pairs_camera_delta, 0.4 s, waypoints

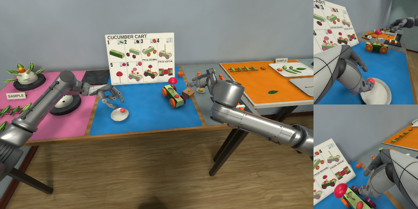R 173 -110 680, -64 1 76, 64 -54 55, 17, tips 15 27 135, 17 74 136, 7 47 80, -11 44 71. L -198 -5 714, 61 75 26, -63 66 -41, 17, tips 15 -27 134, 17 -74 136, 7 -47 80, -11 -43 72. Base. Camera 556, 0 -71 -70

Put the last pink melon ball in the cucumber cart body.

R: position x=+0 y=+0 z=+0 grip=-1 thumb thumb_x=+0 thumb_y=+0 thumb_z=+0 index index_x=+0 index_y=+0 index_z=+0 middle middle_x=+0 middle_y=+0 middle_z=+0 ring ring_x=+0 ring_y=+0 ring_z=+0 | L: position x=+16 y=+28 z=+14 rotation rx=+0.0 ry=+0.1 rz=+0.0 grip=-1 thumb thumb_x=+0 thumb_y=+0 thumb_z=+0 index index_x=+0 index_y=+0 index_z=+0 middle middle_x=+0 middle_y=+0 middle_z=+0 ring ring_x=+0 ring_y=+0 ring_z=+0 | base forward=+0 left=+0 turn_left=+0.0
